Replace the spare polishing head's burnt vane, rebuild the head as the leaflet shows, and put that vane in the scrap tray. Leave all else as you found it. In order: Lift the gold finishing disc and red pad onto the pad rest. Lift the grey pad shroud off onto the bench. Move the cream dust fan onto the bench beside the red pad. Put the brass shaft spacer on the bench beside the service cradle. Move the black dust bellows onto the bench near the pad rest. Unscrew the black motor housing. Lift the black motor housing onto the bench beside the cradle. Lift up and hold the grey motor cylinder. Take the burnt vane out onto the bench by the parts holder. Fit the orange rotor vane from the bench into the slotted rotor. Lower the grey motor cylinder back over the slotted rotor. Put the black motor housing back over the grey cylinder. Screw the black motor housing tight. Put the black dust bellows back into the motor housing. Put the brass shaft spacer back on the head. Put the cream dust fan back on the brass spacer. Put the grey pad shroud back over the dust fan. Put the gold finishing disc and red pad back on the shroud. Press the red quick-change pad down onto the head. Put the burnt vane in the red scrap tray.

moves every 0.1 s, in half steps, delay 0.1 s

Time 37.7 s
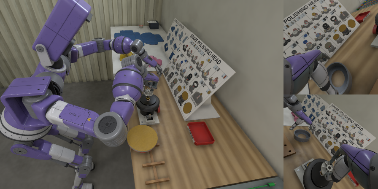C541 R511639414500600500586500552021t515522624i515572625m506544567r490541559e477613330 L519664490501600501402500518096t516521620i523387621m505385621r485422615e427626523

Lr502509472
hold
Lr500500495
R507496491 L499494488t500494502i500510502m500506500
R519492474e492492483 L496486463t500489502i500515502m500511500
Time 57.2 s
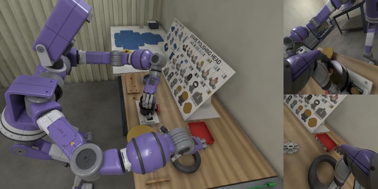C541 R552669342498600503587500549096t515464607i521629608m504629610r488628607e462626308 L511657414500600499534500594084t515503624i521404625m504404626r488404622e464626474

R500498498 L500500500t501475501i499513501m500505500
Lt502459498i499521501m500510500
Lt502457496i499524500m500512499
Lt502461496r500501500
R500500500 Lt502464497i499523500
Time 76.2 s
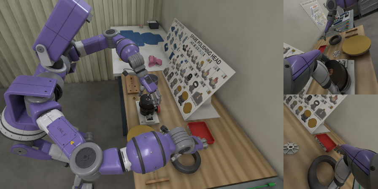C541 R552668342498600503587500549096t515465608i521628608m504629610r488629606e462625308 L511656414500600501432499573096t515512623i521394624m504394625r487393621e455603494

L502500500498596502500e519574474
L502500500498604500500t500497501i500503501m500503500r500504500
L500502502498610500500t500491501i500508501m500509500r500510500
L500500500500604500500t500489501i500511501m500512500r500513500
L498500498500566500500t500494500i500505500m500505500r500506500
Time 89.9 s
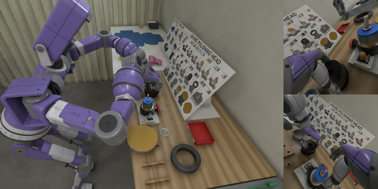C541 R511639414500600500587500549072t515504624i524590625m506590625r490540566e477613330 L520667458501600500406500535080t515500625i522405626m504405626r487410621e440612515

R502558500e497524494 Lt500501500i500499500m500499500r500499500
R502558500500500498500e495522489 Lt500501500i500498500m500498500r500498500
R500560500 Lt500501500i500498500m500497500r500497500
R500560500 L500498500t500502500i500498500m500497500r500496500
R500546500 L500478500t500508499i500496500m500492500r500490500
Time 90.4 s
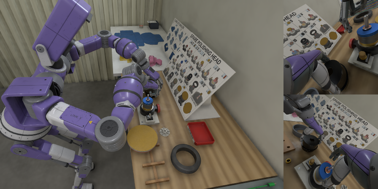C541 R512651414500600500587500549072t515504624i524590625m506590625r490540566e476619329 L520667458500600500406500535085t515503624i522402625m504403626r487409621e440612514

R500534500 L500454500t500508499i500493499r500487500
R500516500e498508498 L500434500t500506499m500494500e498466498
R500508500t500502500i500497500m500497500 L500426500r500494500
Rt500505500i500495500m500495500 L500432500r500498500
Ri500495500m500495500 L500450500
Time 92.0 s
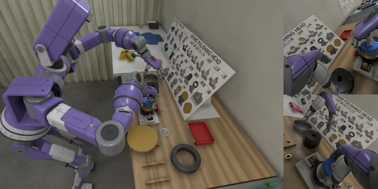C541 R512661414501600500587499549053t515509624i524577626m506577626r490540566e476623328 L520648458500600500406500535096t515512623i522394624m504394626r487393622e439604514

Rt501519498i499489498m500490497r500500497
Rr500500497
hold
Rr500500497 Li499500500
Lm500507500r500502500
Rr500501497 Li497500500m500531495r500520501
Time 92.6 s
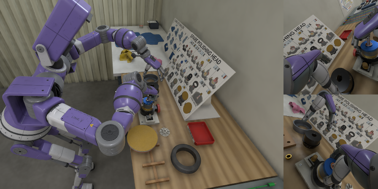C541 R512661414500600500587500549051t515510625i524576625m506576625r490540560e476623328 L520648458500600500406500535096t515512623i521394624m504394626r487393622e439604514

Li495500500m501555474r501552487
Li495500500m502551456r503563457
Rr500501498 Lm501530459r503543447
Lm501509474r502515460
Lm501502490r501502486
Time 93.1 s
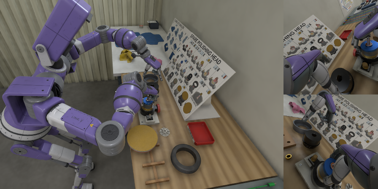C541 R512661414500600500587500549051t515510625i524576625m506576625r490542557e476623328 L520648458500600500406500535071t515512623i516396624m506455582r490460576e439604514

Lm500501495r500500495
R500498500 L500500496t500498501i499503501r500499497
R500492500 L496500483500506500500t500492501i499508501
R500484500 L492502471500512500500t500488501i500512501
R500474500 L490502465498514500500t500487501i500511498
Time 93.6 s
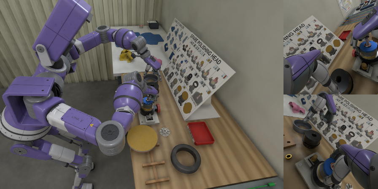C541 R512660414500600500587500549051t515510625i524576625m506576625r490542556e476623328 L520648456500600500407500537064t515508624i515402626m506457574r490459566e440604514

R500468500 L492502469498512500500i500510492
R500452500 L493502479500508500500i500511485
R500438500 L495500489t500499497i501511484
R498430500 L498500498500502500500t500496494i501510490
R498430500e503458506 Lt501491486i502510496
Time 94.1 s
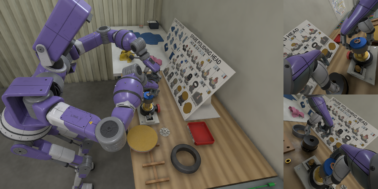C541 R512649414501600500587499549051t515510625i524576625m506576625r490542556e476619329 L518648450500600500410500544041t515496624i516422609m506457574r490459566e441604512

R500440500 Lt500489483i501510499
R500450500 Lt501490487i502512500
R500472500 L500500500t501490494i501505500
R500484500 Lt501490498i500505500
R500492500 Lt501489500i500504500
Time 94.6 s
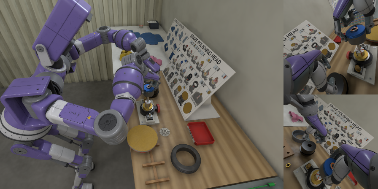C541 R512638414500600500587500549051t515510625i524576625m506576625r490542556e477612330 L518648450500600500411500545018t517480607i518436608m506457574r490459566e441604512

Lt501492500
Lt500493500i500501500
Lt500501499i501503499m500500499r500500499
Lt500502500i500501500m500499500r500501500
Lt500498500
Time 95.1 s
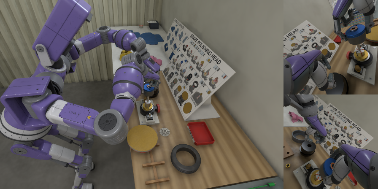C541 R512637414501600500587499549051t515510625i524576625m506576625r490542556e477611330 L518648450500600500411500545007t517470606i518440608m506457574r490459566e441604512

R507496493500496500500 L499500496498500502500m500500501
R523492477500490500500 L498504484491500505500
R542490453500484500500 L498508468483498508500t500499500
R561500431500476500500 L500512454474498511500t500499500e513510490
R573510418500472500500 L497514445470498514500e516520488
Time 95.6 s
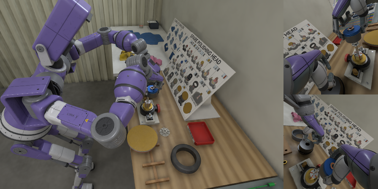C541 R518636408500600500583500556051t515510625i524576625m506576625r490542556e475612327 L518649445496600492410500544004t517468607i518440608m506457574r490460566e442605512

R577516417500470500500 L497516443468498516500e516526488
R577516419500470500500 L497518443468498516500
R575518419500472500500 L497520445468500514500
R568520422500474498500 L497524445468500514500
R552516440500478498500 L497526445468498514500
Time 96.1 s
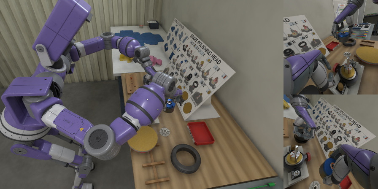C541 R537641386499600500566500575051t515510625i524576625m506576625r490542556e471617319 L516654430483592465410500543003t517467607i518440608m506457574r490460566e446612508

R535510462498486498500 L496526453470498512500
R519504480498492500500 L498526468476498511500
R509498493 L498522482485498508500
R502496498 L499512492
L498506498498500500500
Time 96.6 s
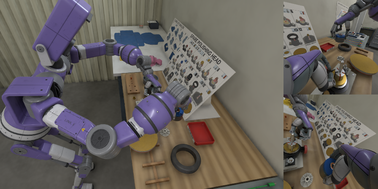C541 R544643379500600500558500581051t515510625i524576625m506576625r490542556e472618321 L515660420475581447409499542003t517467607i518440608m506457574r490460566e449622505

hold
hold
hold
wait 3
L497508496
L491514489498498500500
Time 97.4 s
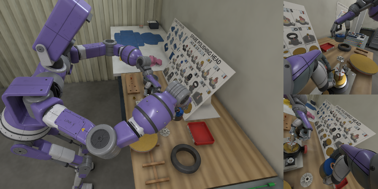C541 R544643379500600500558500581051t515510625i524576625m506576625r490542556e472618321 L515660420475581447409500542003t517467607i518440608m506457574r490460566e449623505

L492514487e500500500
L493508489
hold
L498502498
hold
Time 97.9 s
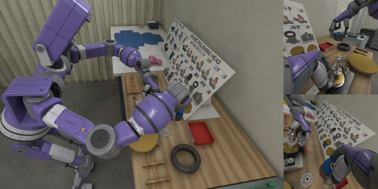C541 R544643379500600500558500581051t515510625i524576625m506576625r490542556e472618321 L514663418476580446409500541003t517467607i518440608m506457574r490460566e449623505

Lt500496500i500505500
hold
Li501505500
Lt501497499i501506499
hold
hold
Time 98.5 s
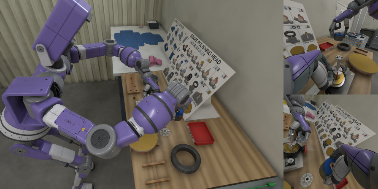C541 R544643379500600500558500581051t515510625i524576625m506576625r490542556e472618321 L514663418476580446409500541000t517463606i519446608m506457574r490460566e449623505

Lt500498500
Lt500497500
hold
Rt502519498i499491499m500491499r500501499 Lt500496500
Lt500499499i500502499m500500499r500499499
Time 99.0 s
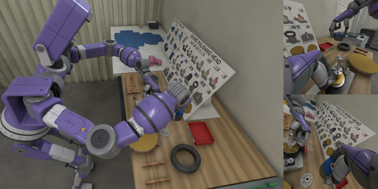C541 R544643379500600500558500581051t515510625i524576625m506576625r490542556e472618321 L514663418476580446409500541000t518460606i519448608m506457574r490460566e449623505

Lt500499498i500503498m500500497r500500497
Lt501499498
L500498500m500500497r500500497
L500498502m500500497
L501496504i500503499r500499498
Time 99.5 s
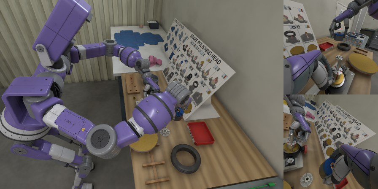C541 R544643379500600500558500581051t516510625i524576626m506576626r490543555e472618321 L514662418475580446409500541000t518461606i519448607m506457571r490460563e449623505

L503498506
L503500506t500497499m500499499
L501502506
hold
L500502502t500499499i500501499
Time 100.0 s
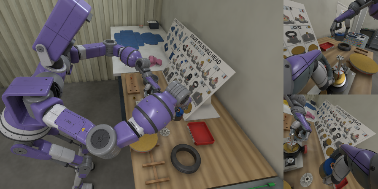C541 R544643379500600500558500581051t516510625i524576626m506576626r490543555e472618321 L514662419476580446409500541000t518461606i519448608m506456568r490459561e448623505

Lt500501500i500500499m500501500
Rt500519497m500491497 L500500500i500499500
Lt500507502i499492500m500500502r500500502
Lt500508500i499489500m500501503r500501503
Lt500506500i499491500m500500505r500501504
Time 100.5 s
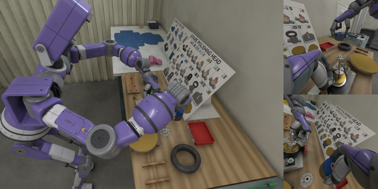C541 R544643379500600500558500581051t515510624i524576626m506576626r490543555e472618321 L515663419476580446409500541000t518463607i519446608m506457569r490459562e448623505

hold
hold
L500500500506500497500
L500498500513498494500
L498496498521496493500r500500501
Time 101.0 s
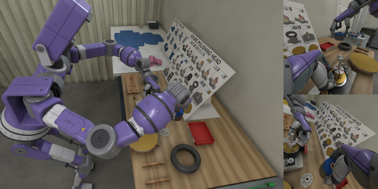C541 R544643379500600500558500581051t515510624i524576626m506576626r490543555e472618321 L515663419477582448409500541007t517469606i518437608m506457574r490460565e448623505

L498496498530494490500
L500494498534494486500
L500494498536494486500e512448483
L500496500532494488500
L500498500523496491500
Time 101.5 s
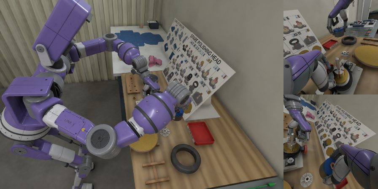C541 R544643379500600500558500581051t515510624i524576626m506576626r490543555e472618321 L515662420488595471407500536007t517469606i518437608m506457574r490460566e451612502

L500498500515498494500
L500498500508500497500
L498498500504500499500
hold
hold
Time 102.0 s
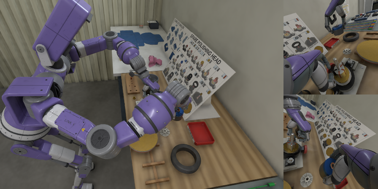C541 R544643379500600500558500581051t515510624i524576626m506576626r490543555e472618321 L515662420493598481406500535007t517469606i518437608m506457574r490460566e453608500

L500500500
Lt500498499i500501499
Lt500496498i500504498m500500498r500499498
Lt500499500i500501500m500500501r500499500
Lt500498499i500502499m500500499r500500498
Lt500498500i500502500m500500497r500500497
Lt500502501i500499501m500500501r500500501
Lt500502501i500499501r500500502
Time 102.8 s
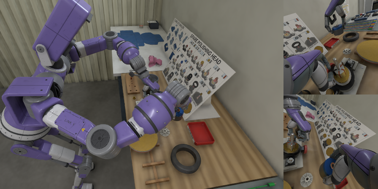C541 R544643379500600500558500581051t515510624i524576626m506576626r490543555e472618321 L515662420493598481406500535002t517465605i518440606m507457572r490460564e453608500

L498502498500498500500m500500502
L495508493500496500500m500499501
L493510491500494500500
L495508493
L497504496
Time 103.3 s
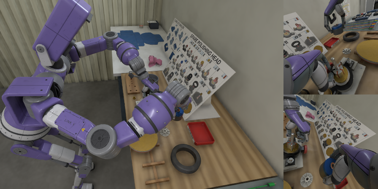C541 R544643379500600500558500581051t515510624i524576626m506576626r490543555e472618321 L515663419493598480405500533005t517467606i518439608m507456574r490460566e453608499

hold
L498502498
Lt500497500i500502500
Rt499518498 Lt500495500i500505500
hold
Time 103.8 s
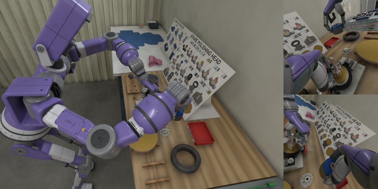C541 R544643379500600500558500581051t515510624i524576626m506576626r490543555e472618321 L514664418493598480405500532004t517467606i518439608m507456574r490460566e453609499

Lt501497500i501505500
Li500505500
Li500505500
Lt501498500i500504500
Lt501497500i500500499
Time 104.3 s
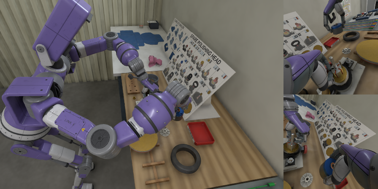C541 R544643379500600500558500581051t514510624i524576626m506576626r490543555e472618321 L514664418493598480405500532000t517463606i519446608m507456574r490460566e453609499

Rt502518498 Lt501499499i500501499
Lt501497498i501504498m500500498r500500498
Li501505498m500500497r500500497
Lt501498499i500503499m500500497
Lt501497499i500503499m500500497r500500497
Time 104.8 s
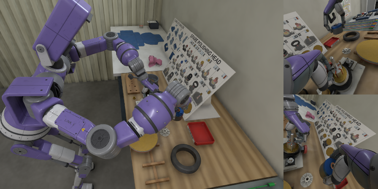C541 R544643379500600500558500581051t515510624i524576626m506576626r490543555e472618321 L514664418493598480405500532000t517462606i519448608m507456573r490460564e453609499

Li501503498m500500497r500500497
Lm500500497
L498498500i501504498m500500497r500499497
L498496500t501496498m500500497
L500492502m500500497r500499498
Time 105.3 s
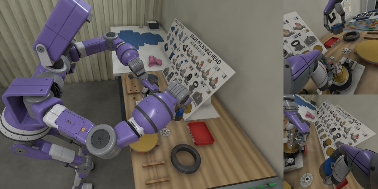C541 R544643379500600500558500581051t515510624i524576626m506576626r490543555e472618321 L514664418493598480405500532000t517462606i520448608m507456568r490459560e453609499

L500484502t501498499i500503499
L502476502m499500500
L502470502m500500502r500500501e496476501
L501466504e496476501
L500472504t500498499r500500502
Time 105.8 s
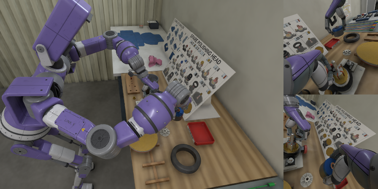C541 R544643379500600500558500581051t515510624i524576626m506576626r490543555e472618321 L514659419493598480405500532000t517462606i519448608m506456566r490458558e453606499

L500482502
L500488500
L500494500
L500498500
hold
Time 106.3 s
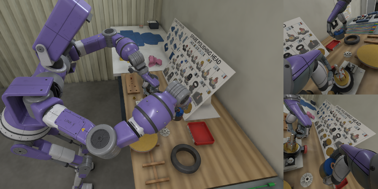C541 R544643379500600500558500581051t515510624i524576626m506576626r490543555e472618321 L515655419493598480405500532000t517463606i519448608m507456567r490458560e452604499

hold
hold
L489490521498510498500
L480482544498518498500
L469482571498528498500
L461486586498534498500
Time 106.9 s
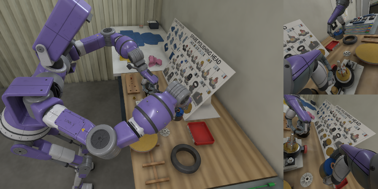C541 R544643379500600500558500581051t515510624i524576626m506576626r490543555e472618321 L512653425493598480408501539000t517463606i519448608m507456567r490458560e449604504

L458494598496538498500
L456498597496540500500e432528562
Re498496498 L456504597496540500500i501503498e435524550
L458510596498540498500t501496499r500500499
L458516598498540498500i501504497m500500499
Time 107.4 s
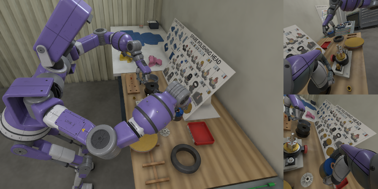C541 R544643379500600500558500581051t515510624i524576626m506576626r490543555e472618321 L501652449489597481426505567000t517463606i519448608m507456567r490458560e433610520

L456526597498540500500t501496498r500500498
L458532594496538500500m500500498
L461542588496538500500r500499498
L466558576498538498500e481524508
L472570563498538498500e494522501
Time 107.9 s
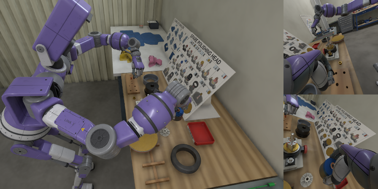C541 R544643379500600500558500581051t515510624i524576626m506576626r490543555e472618321 L491660473485597483453508588000t517462606i520449608m507456565r490458558e421618527

L481570540498532500500e509520495
L492558519500524500500
L497534506i500503498
L500514502t500498499i500502499r500501501
L500502500m500500501r500501502
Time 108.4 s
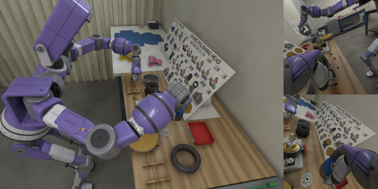C541 R544643379500600500558500581051t515510624i524576626m506576626r490543555e472618321 L488673480482597485473509596000t517462606i519448608m507456565r490457557e422623526

Lm500500502
R500498500 Lr500500502
L500500500
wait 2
L500504502500496500500
L500506502500494502500
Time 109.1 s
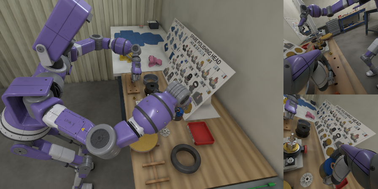C541 R544643379500600500558500581051t515510624i524576626m506576626r490543555e472618321 L488674480482597486472509596000t517462606i519448608m507456567r490458560e422623526

L498506502
L498506502500498500500
L500508502
L500510500
L500512500
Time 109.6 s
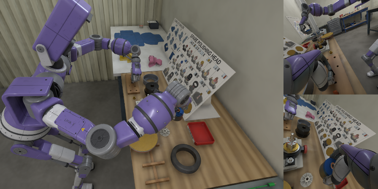C541 R544644379500600500558500581051t515510624i524576626m506576626r490543555e472618321 L488675481482597485470509595000t517462606i519448608m507456567r490458560e421623526

L500512500
L500510500
Lm500500501
Lt500499500i500501500
Lt500501500i500499500m500500499
